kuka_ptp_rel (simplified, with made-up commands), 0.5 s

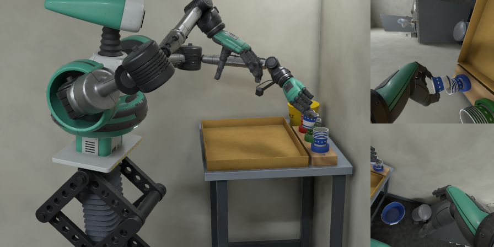R joints 121 28 -77 110 -98 100 -101, 431 -6 387, 0 0 -100, 100 0 0, 96, tips 15 -12 123, 21 106 124, 4 106 125, -13 107 122, -28 104 102. L joints 70 74 -67 87 122 -40 -108, 614 366 171, 73 7 -68, -10 99 -1, 25, tips 14 -19 124, 15 -74 125, 6 -44 66, -10 -41 59, -22 -40 54. Torso joints 251. Base. Camera 719 -1469 748, -28 91 -32, 96 28 -4

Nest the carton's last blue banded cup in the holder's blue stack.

R: PTP_REL {A1 -0.02, A2 0.06, A3 0.01, A4 0.04, A5 0.00, A6 -0.01, A7 -0.01}
L: PTP_REL {A1 -6.47, A2 -2.83, A3 4.69, A4 -2.44, A5 6.86, A6 8.88, A7 -15.91}
L: GRIP(10.2)
